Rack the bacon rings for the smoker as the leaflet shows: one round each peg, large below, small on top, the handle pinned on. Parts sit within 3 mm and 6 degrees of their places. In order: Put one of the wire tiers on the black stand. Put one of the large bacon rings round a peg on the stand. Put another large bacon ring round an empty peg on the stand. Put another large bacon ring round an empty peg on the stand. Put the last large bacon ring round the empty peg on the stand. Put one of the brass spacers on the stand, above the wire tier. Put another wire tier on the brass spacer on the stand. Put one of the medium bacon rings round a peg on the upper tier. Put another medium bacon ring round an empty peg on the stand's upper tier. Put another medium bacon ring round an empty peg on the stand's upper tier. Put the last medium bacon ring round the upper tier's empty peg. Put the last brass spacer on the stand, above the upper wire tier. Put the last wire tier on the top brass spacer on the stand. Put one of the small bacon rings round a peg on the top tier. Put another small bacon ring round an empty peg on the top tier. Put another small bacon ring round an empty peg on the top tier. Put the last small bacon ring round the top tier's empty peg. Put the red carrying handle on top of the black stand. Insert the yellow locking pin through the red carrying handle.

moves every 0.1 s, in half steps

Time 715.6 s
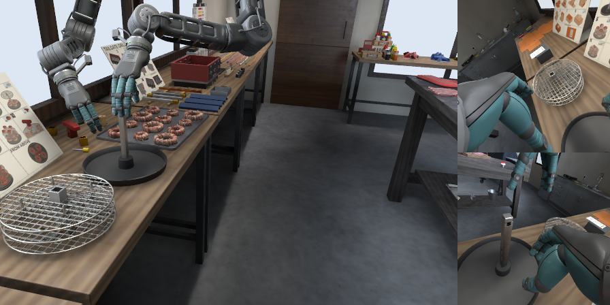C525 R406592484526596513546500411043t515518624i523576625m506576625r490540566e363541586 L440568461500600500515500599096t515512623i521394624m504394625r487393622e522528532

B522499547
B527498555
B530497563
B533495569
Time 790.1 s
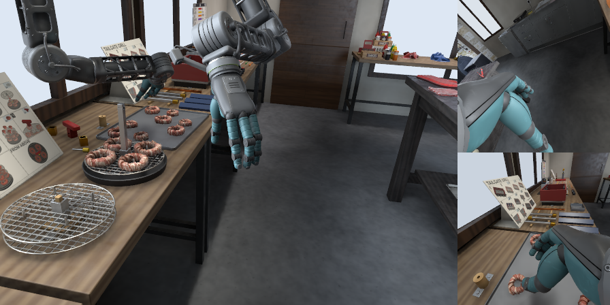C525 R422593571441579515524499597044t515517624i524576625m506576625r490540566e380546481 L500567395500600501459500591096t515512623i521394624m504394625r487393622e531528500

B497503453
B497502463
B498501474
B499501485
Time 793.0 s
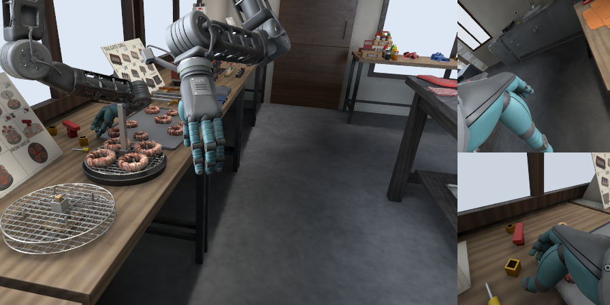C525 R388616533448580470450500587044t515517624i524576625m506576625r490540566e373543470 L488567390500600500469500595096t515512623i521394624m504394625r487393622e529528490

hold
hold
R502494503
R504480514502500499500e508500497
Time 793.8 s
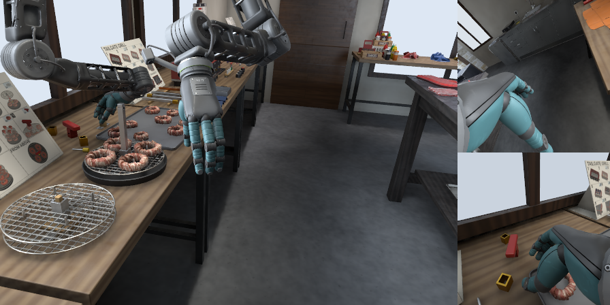C525 R390604541450582473451498587044t515517624i524576625m506576625r490540566e376543468 L488567390500600500469500595096t515512623i521394624m504394625r487393622e529528490

R485382550509500499500e520496487
R472372545510498501500e520496487
R459368536510496501500e520496487
R449368524508494502500e520496487
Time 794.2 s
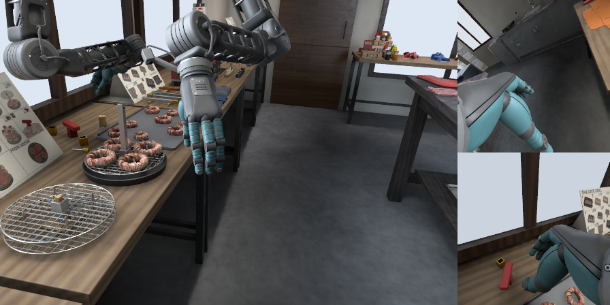C525 R385578551451584478449493586044t515517624i524576625m506576625r490540566e380542466 L488567390500600500469500595096t515512623i521394624m504394625r487393622e529528490

R443374511508492505500e520494487
R441388500506492506500e517494489
R445406493505492504500e515496490
R455426489503494505500e511498491
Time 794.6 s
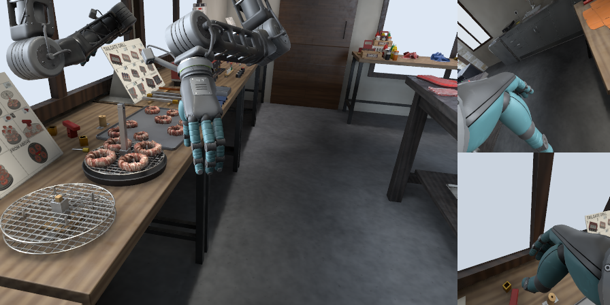C525 R374555552451585479445488583044t515517624i524576625m506576625r490540566e384541463 L488567390500600500469500595096t515512623i521394624m504394625r487393622e529528490

R469448489503496505500e508498495
R483472492
hold
R497498499500498500500
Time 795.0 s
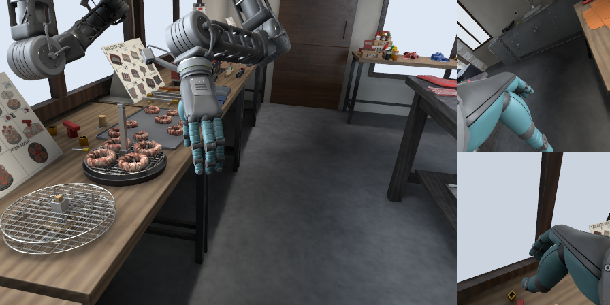C525 R369548551450584480444486582044t515517624i524576625m506576625r490540566e385541462 L488567390500600500469500595096t515512623i521394624m504394625r487393622e529528490

hold
R501500502500500500500
R502506496498502501500
R505520482498508501500e460494478
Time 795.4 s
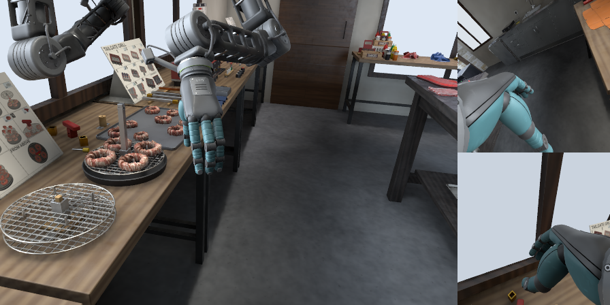C525 R369548550450584479444486581044t515517624i524576625m506576625r490540566e385541462 L488567390500600500469500595096t515512623i521394624m504394625r487393622e529528490

R508538464496516500500e430484458
R508556447493524500500e419468434
R512570435491530501500e422454420
R515576428491532501500e423444421
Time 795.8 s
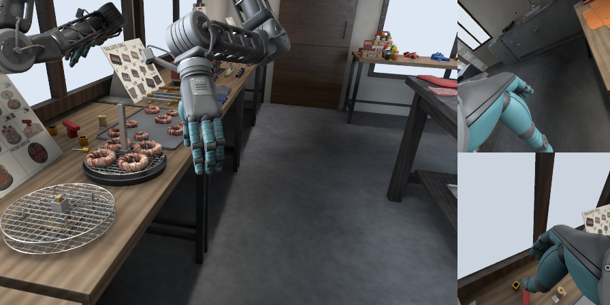C525 R371558541446583484457490590044t515517624i524576625m506576625r490540566e370535450 L488567390500600500469500595096t515512623i521394624m504394625r487393622e529528490

R515576428491532501500
R515576431491532501500
R515576431489532502500
R513574432491530504500
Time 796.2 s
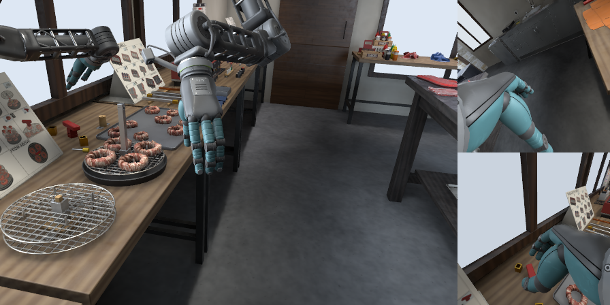C525 R374574526442581491479496598044t515517624i524576625m506576625r490540566e355523439 L488567390500600500469500595096t515512623i521394624m504394625r487393622e529528490

R514568436492528503500
R511552450494522502500
R505534468497516502500
R503518486
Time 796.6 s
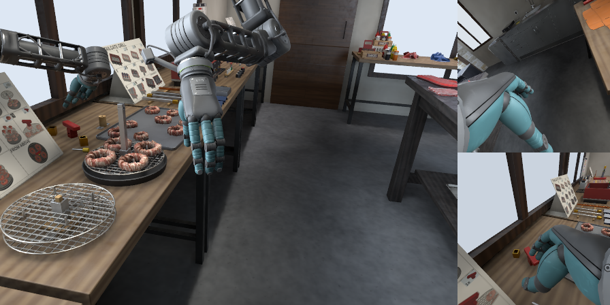C525 R376585516439580498495500600044t515517624i524576625m506576625r490540566e348518437 L488567390500600500469500595096t515512623i521394624m504394625r487393622e529528490

hold
hold
R500498500
hold
hold
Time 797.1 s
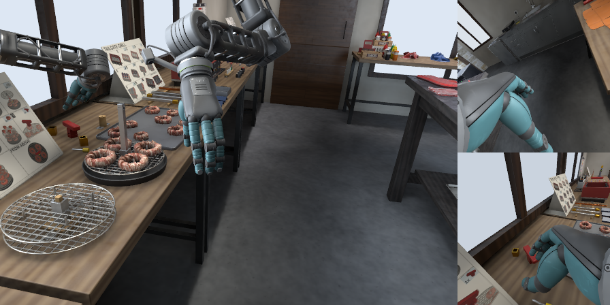C525 R376586515439580498496500600044t515517624i524576625m506576625r490540566e348518437 L488567390500600500469500595096t515512623i521394624m504394625r487393622e529528490

hold
R499500498
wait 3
B499500501
B494503504
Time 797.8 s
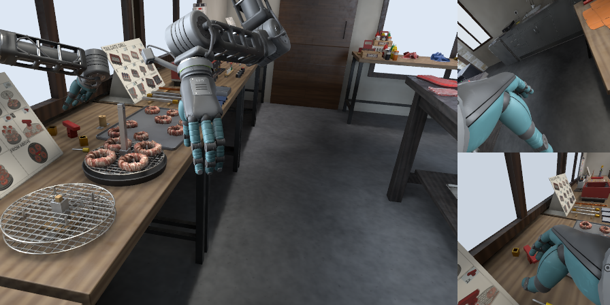C525 R376586515439580498496500600044t515517624i524576625m506576625r490540566e348517437 L488567390500600500469500595096t515512623i521394624m504394625r487393622e529528490

B485509510
B475515517
B466520523
B458525528
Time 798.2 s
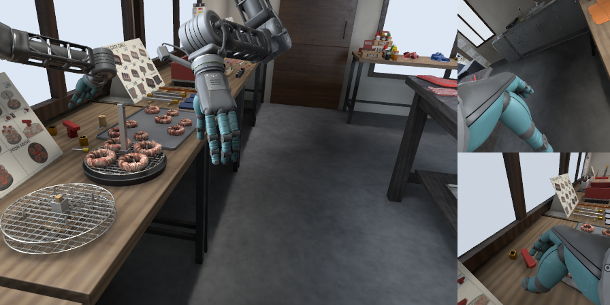C525 R378586522440580495492500600044t515517624i524576625m506576625r490540566e353517443 L495567402500600500465500594096t515512623i521394624m504394625r487393622e532528504

B452530532
B447534536
B445538539
B444542541
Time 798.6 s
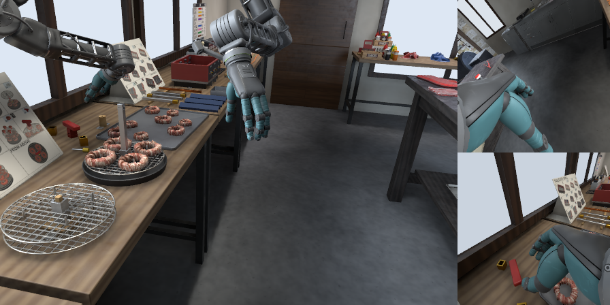C525 R384586542440580489482500598044t515517624i524576625m506576625r490540566e367517460 L513567434500600500456500590096t515512623i521394624m504394625r487393622e539528539

B444544541
B446544540
B451543538
B456541535
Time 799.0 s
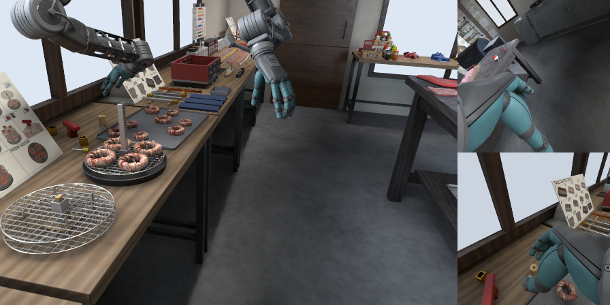C525 R392586564442580483471500596044t515517624i524576625m506576625r490540566e385517480 L532568471500600500446500584096t515512623i521394624m504394625r487393622e546528579

B462538531
B468533526
B475526521
B483519515
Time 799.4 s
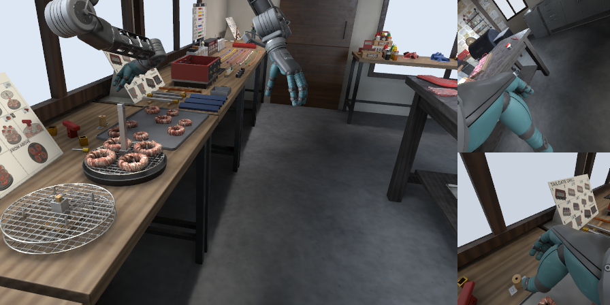C525 R398586579444580478463500593044t515517624i524576625m506576625r490540566e397517495 L545567498500600500439500579096t515512623i521394624m504394625r487393622e550528606

B491511509
hold
hold
hold
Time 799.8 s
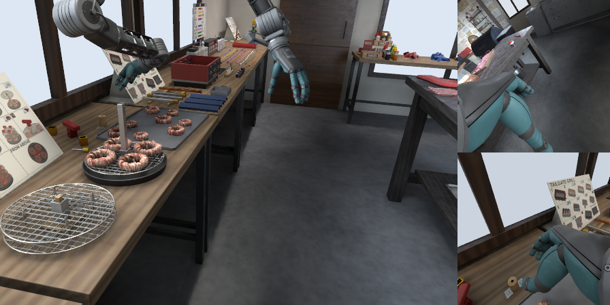C525 R399586581444579477462500592044t515517624i524576625m506576625r490540566e399517498 L547567502500600500438500578096t515512623i521394624m504394625r487393622e551528611

hold
hold
hold
hold
hold
